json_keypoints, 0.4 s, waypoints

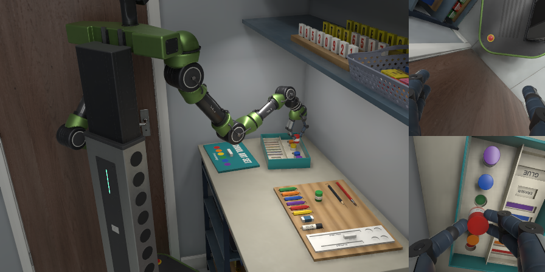R 676 -403 965, -1 -1 -100, -83 55 0, 21, tips 0 -20 145, 12 18 147, -12 19 146. L 128 221 768, 21 0 -98, -98 0 -21, 126, tips 0 75 145, 12 -74 147, -12 -74 147. Base. Camera -1103 -1330 1857, 69 60 -41, 64 -77 -4
{"right": {"points": [676.9, -402.2, 1084.9, 693.0, -414.2, 964.8, 658.9, -391.6, 965.0], "thumb": [0.0, -19.7, 144.8], "index": [11.5, 17.9, 146.6], "middle": [-11.5, 18.8, 146.5]}, "left": {"points": [103.1, 221.3, 885.3, 56.8, 221.3, 752.7, 199.7, 221.2, 783.3], "thumb": [0.0, 75.2, 145.4], "index": [11.5, -74.1, 146.5], "middle": [-11.5, -74.1, 146.5]}, "base": [0.0, 0.0, 0.000]}

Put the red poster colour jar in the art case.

{"right": {"points": [770.9, -314.9, 1073.6, 783.5, -319.1, 953.6, 758.7, -309.8, 953.6], "thumb": [0.0, -9.9, 141.5], "index": [11.5, 9.1, 143.5], "middle": [-11.5, 10.8, 144.4]}, "left": {"points": [102.8, 221.5, 885.2, 56.7, 221.6, 752.5, 199.5, 221.5, 783.3]}, "base": [0.0, -0.1, 0.000]}
